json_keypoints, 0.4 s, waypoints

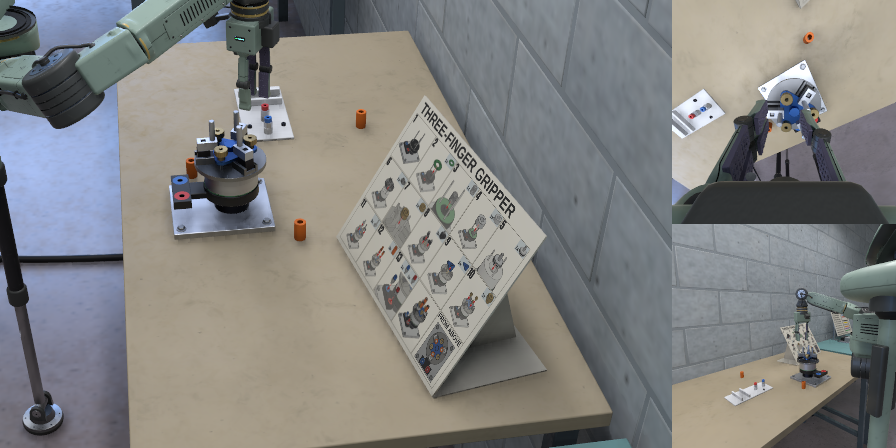R 674 -48 238, 0 0 -100, -26 -97 0, 41. Base. Camera 923 -1683 1139, -5 81 -58, 100 8 3
{"arm": {"points": [674.4, -48.1, 357.6, 681.9, -18.4, 237.6, 666.0, -77.5, 237.6]}, "base": [0.0, 0.0, 0.000]}

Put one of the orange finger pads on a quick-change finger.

{"arm": {"points": [764.4, -131.0, 250.6, 772.0, -101.7, 130.5, 756.1, -160.8, 130.7]}, "base": [-0.1, 0.0, 0.000]}
